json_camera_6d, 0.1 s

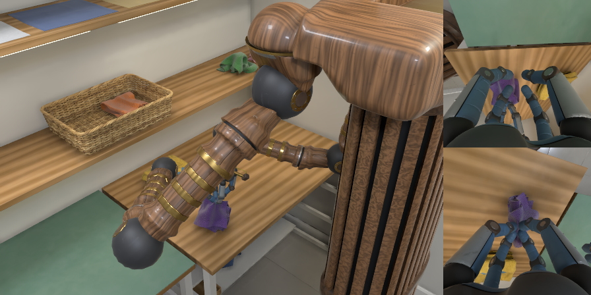R -19 195 1660, -10 87 49, -97 2 -24, 7, tips 0 -12 178, 17 1 177, 1 14 179, -15 0 180. L -171 233 1538, 1 58 82, -100 6 -3, 34, tips 0 27 179, 26 0 179, 0 -27 179, -27 0 179. Base. Camera 1196, -3 -83 -55
{"right": {"position": [-0.019, 0.195, 1.660], "rotation": [0.221, 0.499, -0.838, -0.970, 0.024, -0.241], "gripper": 0.007, "thumb": [0.000, -0.012, 0.178], "index": [0.017, 0.001, 0.177], "middle": [0.001, 0.014, 0.179], "ring": [-0.015, 0.000, 0.180]}, "left": {"position": [-0.171, 0.233, 1.538], "rotation": [0.063, 0.814, -0.577, -0.998, 0.058, -0.026], "gripper": 0.034, "thumb": [0.000, 0.027, 0.179], "index": [0.026, 0.000, 0.179], "middle": [0.000, -0.027, 0.179], "ring": [-0.027, 0.000, 0.179]}, "base": [0.000, 0.000, 0.000]}

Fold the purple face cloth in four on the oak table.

{"right": {"position": [-0.015, 0.203, 1.670], "rotation": [0.176, 0.474, -0.862, -0.979, -0.006, -0.204], "gripper": 0.000, "thumb": [0.000, 0.018, 0.156], "index": [-0.022, 0.000, 0.146], "middle": [0.000, -0.030, 0.142], "ring": [0.031, 0.000, 0.142]}, "left": {"position": [-0.171, 0.233, 1.538], "rotation": [0.063, 0.814, -0.577, -0.998, 0.058, -0.026], "gripper": 0.034, "thumb": [0.000, 0.027, 0.179], "index": [0.026, 0.000, 0.179], "middle": [0.000, -0.027, 0.179], "ring": [-0.027, 0.000, 0.179]}, "base": [0.000, 0.000, 0.000]}
